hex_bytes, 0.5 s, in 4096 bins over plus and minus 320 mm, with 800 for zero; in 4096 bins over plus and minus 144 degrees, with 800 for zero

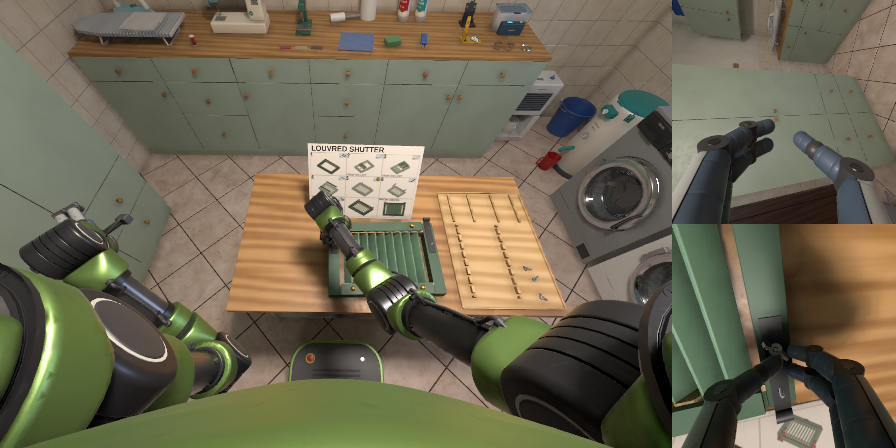R -13 867 425, -17 98 3, -98 -17 0, 4, tips 0 -10 145, 12 12 146, -12 9 145. L -582 509 302, -71 26 66, 16 96 -21, 20, tips 0 19 146, 12 -18 147, -12 -18 147. Base. Camera 931, 0 87 49, 100 0 0

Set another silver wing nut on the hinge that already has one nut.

7FF80F7C6800800800E938007FF8018007F0800800804807800800800800800800D77800800800800800800800800800800800800
